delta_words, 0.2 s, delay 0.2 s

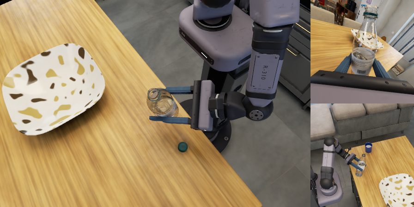R -43 588 314, -92 33 23, 13 -29 95, 69. Camera 706, -7 88 48, 100 8 0

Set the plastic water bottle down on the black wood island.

R left 6 up 7 away 51 tipnear 12 cw 9 tipleft 8 close 10
